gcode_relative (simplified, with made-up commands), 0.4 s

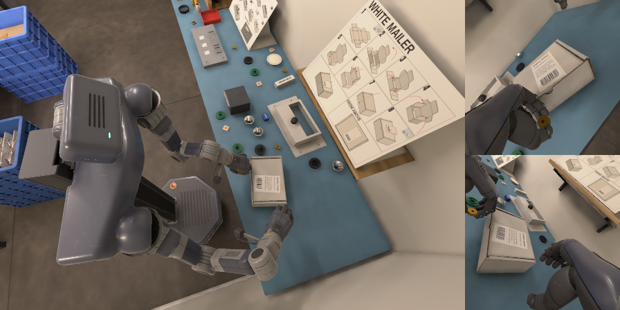R 497 -212 959, 17 16 -97, 61 76 23, 62, tips 15 8 125, 21 85 126, 4 85 125, -12 86 121, -28 88 109. L 398 17 879, 1 0 -100, -99 17 0, 17, tips 16 -30 124, 21 -61 126, 4 -63 125, -13 -56 122, -27 -57 109. Base. Camera 341 -281 1824, 3 38 -93, 99 -14 -2

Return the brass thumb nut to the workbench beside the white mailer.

T1 G91 G1 X-0.1 Y0.3 Z0.1 A0.0 B0.0 C0.0 S62.3
T2 G91 G1 X-9.2 Y24.5 Z-52.7 A0.0 B0.0 C0.0 S1.9
